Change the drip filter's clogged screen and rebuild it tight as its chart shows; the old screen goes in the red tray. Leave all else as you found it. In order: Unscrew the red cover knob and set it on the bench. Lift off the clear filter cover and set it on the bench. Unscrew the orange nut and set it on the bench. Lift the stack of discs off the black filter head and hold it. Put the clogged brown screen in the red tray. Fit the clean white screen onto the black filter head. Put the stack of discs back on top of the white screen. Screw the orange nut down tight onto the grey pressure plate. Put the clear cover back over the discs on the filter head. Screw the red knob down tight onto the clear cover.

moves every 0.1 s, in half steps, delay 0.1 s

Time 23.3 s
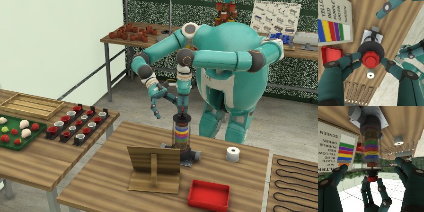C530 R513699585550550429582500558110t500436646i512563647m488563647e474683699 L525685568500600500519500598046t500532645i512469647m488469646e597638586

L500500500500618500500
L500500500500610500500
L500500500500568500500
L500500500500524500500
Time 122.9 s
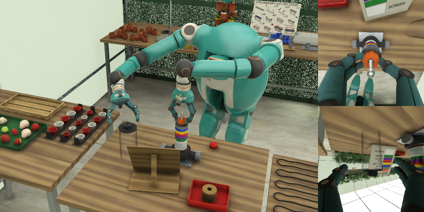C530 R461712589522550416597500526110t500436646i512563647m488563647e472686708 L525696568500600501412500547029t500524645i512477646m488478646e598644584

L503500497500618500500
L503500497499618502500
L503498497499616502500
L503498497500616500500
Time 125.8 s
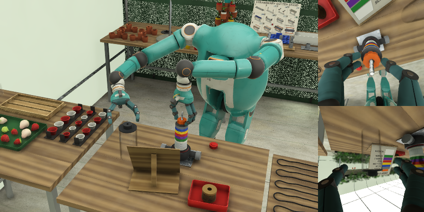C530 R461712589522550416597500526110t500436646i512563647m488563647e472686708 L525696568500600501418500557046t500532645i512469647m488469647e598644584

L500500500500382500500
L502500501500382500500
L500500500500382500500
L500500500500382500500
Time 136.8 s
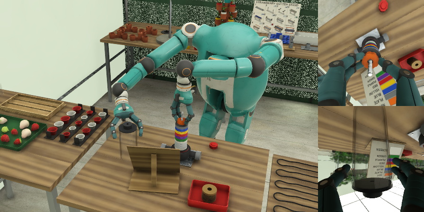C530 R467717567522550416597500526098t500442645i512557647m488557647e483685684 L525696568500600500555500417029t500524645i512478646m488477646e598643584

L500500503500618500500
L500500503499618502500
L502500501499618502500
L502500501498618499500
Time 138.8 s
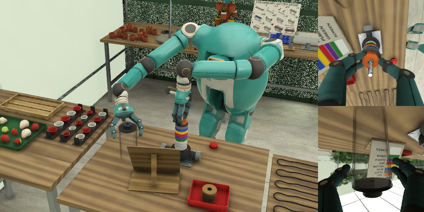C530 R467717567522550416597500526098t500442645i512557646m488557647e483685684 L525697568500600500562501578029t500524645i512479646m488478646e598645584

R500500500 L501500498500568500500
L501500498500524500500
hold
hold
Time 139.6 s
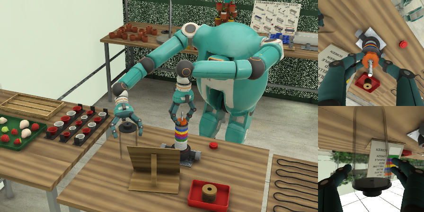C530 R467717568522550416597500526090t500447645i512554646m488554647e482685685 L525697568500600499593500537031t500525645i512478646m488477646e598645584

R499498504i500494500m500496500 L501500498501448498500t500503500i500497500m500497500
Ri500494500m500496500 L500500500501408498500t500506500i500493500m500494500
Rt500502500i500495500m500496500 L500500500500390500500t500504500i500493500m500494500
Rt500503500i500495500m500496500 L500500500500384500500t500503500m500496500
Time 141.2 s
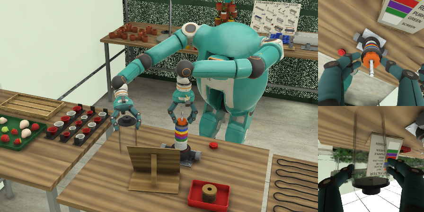C530 R466706569522550416597500526073t500454646i512544647m488543647e478680688 L525696568500600500403500477046t500532645i512469647m488469647e598644584

R516402500 L500500500502384501500
R523400501 L502500501502384501500
R526400501 L502500501500384500500
R527402499e490446496 L500500500501384498500
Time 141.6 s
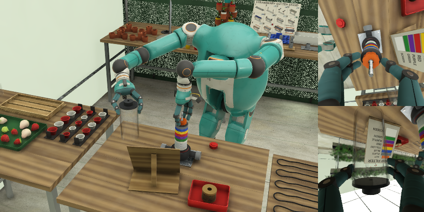C530 R470686569522550416597500526073t500454646i512543647m488543647e475670688 L525696568499600500455500411046t500532645i512469647m488469647e599643584

R527404499 L500500500501384498500
R528408501 L500500500500384500500
R524418500 L499500502500384500500
R520432499 L500500500500392500500
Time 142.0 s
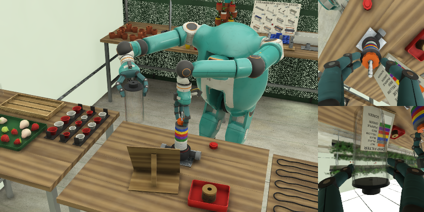C530 R475665568522550416597500526073t500454646i512543647m488543647e474659687 L525697568500600500539500408046t500532645i512469647m488469647e598643584

R513452500 L500500500500432500500
R508468499 L500498500500474500500
R504484501
hold
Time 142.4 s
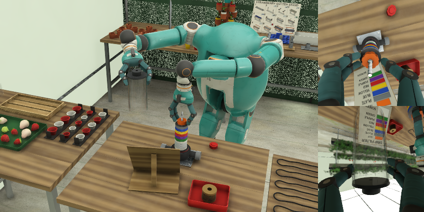C530 R479654568522550417597500526073t500454646i512543647m488543647e474653685 L525696568500600500580500440046t500532645i512469647m488469647e598643584

R500498500
hold
Lt500496500i500504500m500504500
L500500500500502500500t500495500i500505500m500505500
L500500500500504500500t500495500i500505500m500505500
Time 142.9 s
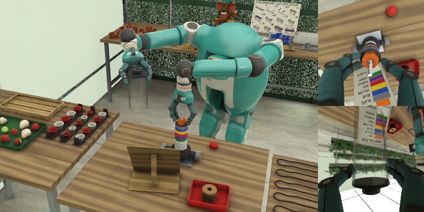C530 R479653568522550416597500526073t500454646i512543647m488543647e474653685 L525696568500600500580500440044t500531645i512469647m488469647e598643584

L500500500500506500500t500495500i500505500m500505500
L500500500500506500500t500495500i500505500m500505500
L500500500500504500500t500501500i500505500m500505500
L499500502500504500500t500496499i500503499m500503499
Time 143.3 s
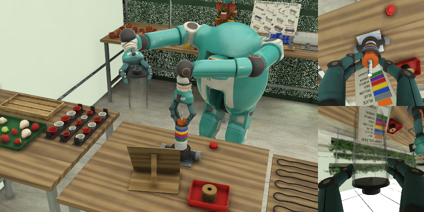C530 R479653568522550416597500526073t500454646i512543647m488543647e474653685 L525696568500600500578500437033t500526646i512475647m488475647e598643584

L500502500500506500500t500487496i500509497m500509497
L500502500500512500500t500477492i500515495m500515495
L502500501500552500500t500476490i500517494m500517494
L502500501500594500500t500476490i500518494m500518494
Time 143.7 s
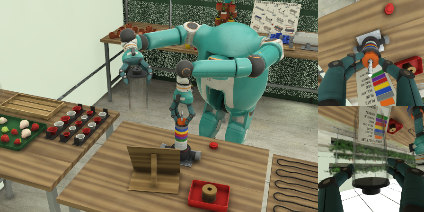C530 R479653568522550416597500526073t500454646i512543647m488543647e474653685 L525697568500600500574500433030t500524645i512477646m488477646e598643584

L502500501500614500500
L500500503500618500500t500477491i500519494
L502500501500620500500
L503500503500620500500
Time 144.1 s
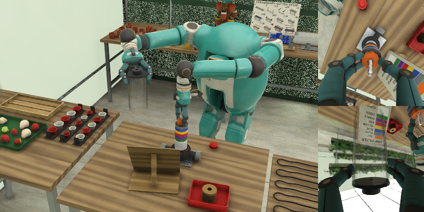C530 R479653568522550416597500526073t500454646i512543647m488543647e474653685 L525697567500600500506500400029t500524645i512477646m488478646e598643584

L503500503499618502500
L503500503499618502500
L504500501498620499500
L504500501498620499500
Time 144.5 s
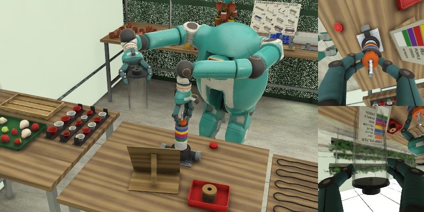C530 R479653568522550416597500526073t500454646i512543647m488543647e474653685 L525697568499600500427499432029t500524645i512477646m488478646e599644584

L503500500500618500500
L503500500500618500500
L503500500500618500500
L504500498500610500500
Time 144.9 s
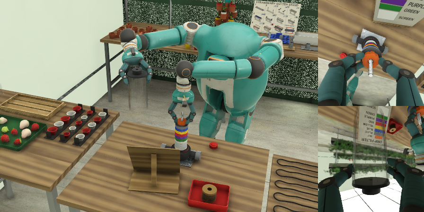C530 R479653568522550416597500526073t500454646i512543647m488543647e474653685 L525697568500600500401500514029t500524645i512477646m488478646e598644584

L504500498500570500500
hold
hold
L504500498500502500500
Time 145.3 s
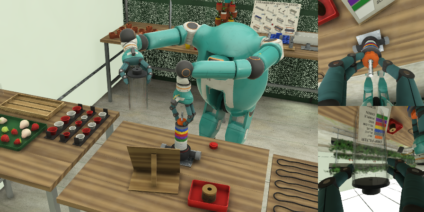C530 R479653568522550416597500526073t500454646i512543647m488543647e474653685 L525697568500600501422499562029t500524645i512477646m488479646e598645584

hold
hold
L503500500498534499500
L503500500497568500500
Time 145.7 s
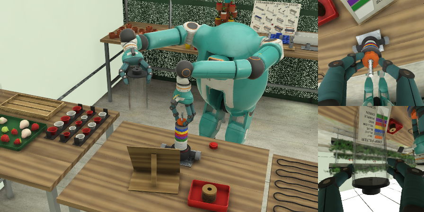C530 R479653568522550416597500526073t500454646i512543647m488543647e474653685 L525697568500600501422499563029t500524645i512477646m488479646e598645584

L504500498500580500500
L503500497500576500500t500476490i500518494m500515495
L500500497500550500500
hold
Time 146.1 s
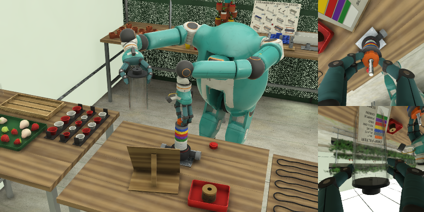C530 R479653568522550416597500526073t500454646i512543647m488543647e474653685 L525697568500600500464500593029t500524645i512476646m488480646e598645584

hold
hold
L498500499499504502500t500487496i500510497m500507498
L498500499499506502500t500501500i500501500m500501500
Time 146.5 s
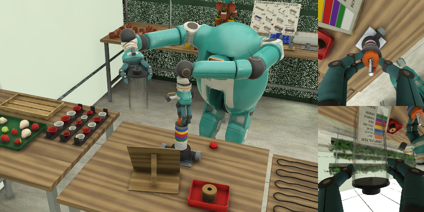C530 R479653568522550416597500526073t500454646i512543647m488543647e474653685 L525697568500600500471500596029t500524645i512476647m488480646e598645584

L498500499500504500500t500502500i500499500m500499500
L497500497500500500500t500502500i500498500m500497500
Lt500502500i500496500m500496500
L498496499t500507500i500492500m500489500
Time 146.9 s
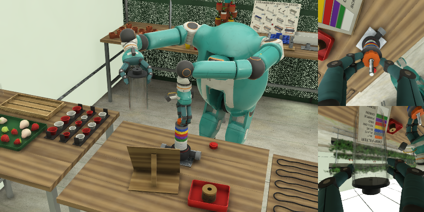C530 R479653568522550416597500526073t500454646i512543647m488543647e474653685 L525697568500600500472500596034t500527646i512474647m488478646e598645584

L500480500t500517500i500485500m500479500
L500462500i500486500m500480500
L500436500t500510500m500488500
L506422502500494500500m500496500
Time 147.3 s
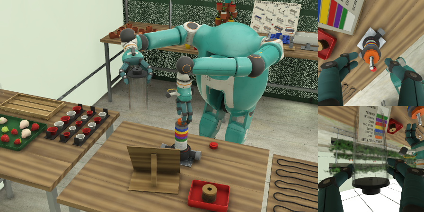C530 R479653568522550416597500526073t500454646i512543647m488543647e474653685 L525691568500600500472500596066t500542646i512460647m488459647e598643584

L534436516500462500500t500501500
L563466528501430498500
L576498531501412498500
L572522530502406501500
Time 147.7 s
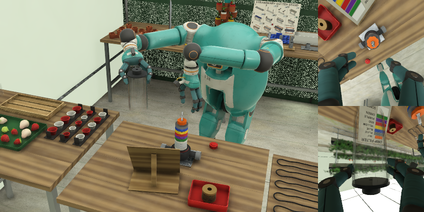C530 R479653568522550416597500526073t500454646i512543647m488543647e474653685 L534680572500600500441500580070t500544646i512458647m488457647e605636582

L562540530503404500500
R502500501 L553546525501404498500
R516500500500498500500 L545552521501404498500
R534500500500494500500 L540554518503404500500
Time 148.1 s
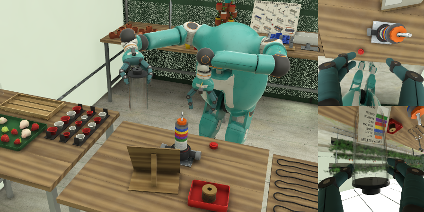C530 R479653568522550416597500526073t500454646i512543647m488543647e474653685 L547689577500600499402500522070t500544646i512458647m488457647e621638576

R557498499500488500500 L535558514503404500500
R574498500500484500500 L531560513501404498500
R588498499502478501500e507498485 L528564514501404498500e525516495
R596498499502474501500e513496479 L528566514500404500500
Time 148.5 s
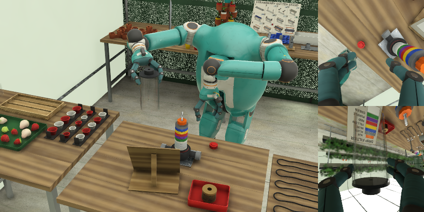C530 R493653568530550419594500535073t500454646i512543647m488543647e475654684 L554702581500600500412500452070t500544646i512458647m488457647e629643574

R602498498503472500500 L529570512500404500500
R603500500503474500500 L531574513501406498500
R599504499500478500500 L532576515501412498500
R588514499500484500500 L531572513500422500500
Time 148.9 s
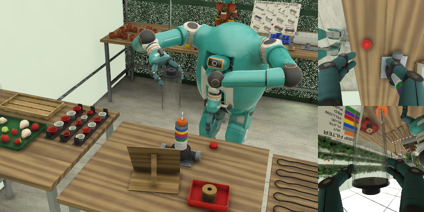C530 R515653568545552427585500553073t500454646i512543647m488543647e479654679 L561717584500600500465500406070t500544646i512458647m488457647e634648573

R552538500 L525558511500450500500
R518560500500498500500 L516540509500476500500
R500574500e494540513 L506520505
R497580500e495542515 L502506501500498500500
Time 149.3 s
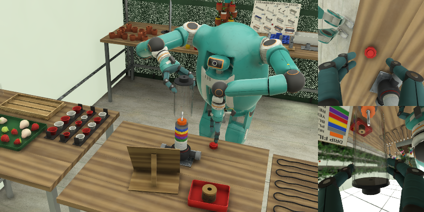C530 R525663568549552430582500557073t500454646i512543647m488543647e481659676 L565729586500600500496500400070t500544646i512458647m488457647e638655573

R499586502e498548514
R500590500
R500586500
R500574500
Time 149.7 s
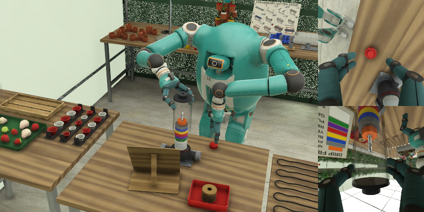C530 R525682569549552430582500557073t500454646i512543647m488543647e480670679 L566729586500600500497500400070t500544646i512458647m488457647e638655573

R499556502
R499538502 L500500500
R500518500
hold
